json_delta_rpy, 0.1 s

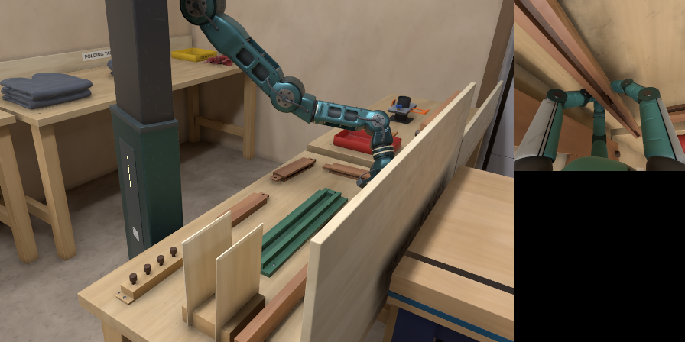R 440 -462 815, 30 -9 -95, 61 79 12, 13, tips 0 -8 145, 25 14 153, -7 4 150. Base. Camera -536 -1106 1422, 54 73 -43, 81 -58 3

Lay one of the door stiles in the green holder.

{"arm": {"grip": 0.10, "thumb": {"thumb_x": 0.0, "thumb_y": -1.0, "thumb_z": 0.5}}}
